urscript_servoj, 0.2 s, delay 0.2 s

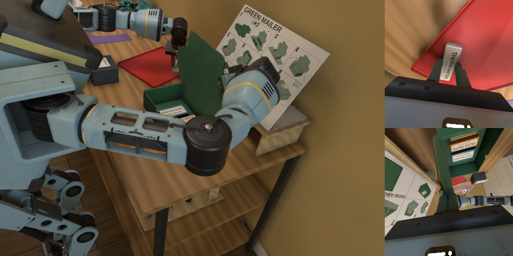R joints 119 46 -85 81 133 -68 -62, 586 -159 220, 0 77 -64, -100 -1 0, 2. L joints 104 29 -79 58 63 -85 81, 680 305 25, 14 20 -97, -78 63 1, 31. Torso joints 387. Base. Camera 37 -819 747, 44 62 -65, 87 -48 12
servoj([2.0854, 0.8049, -1.4896, 1.4206, 2.3143, -1.1829, -1.0809]) # right
rq_move(250) # right
servoj([1.8198, 0.4976, -1.3711, 1.0101, 1.1008, -1.4894, 1.4063]) # left
rq_move(184) # left
set_torso([0.387])
set_base([0.000, 0.000, 0.0000])

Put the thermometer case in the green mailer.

servoj([2.0854, 0.8052, -1.4892, 1.4209, 2.3155, -1.1846, -1.0813]) # right
rq_move(255) # right
servoj([1.8678, 0.5326, -1.3422, 1.0897, 1.1159, -1.5735, 1.4155]) # left
rq_move(254) # left
set_base([0.000, 0.000, 0.0003])
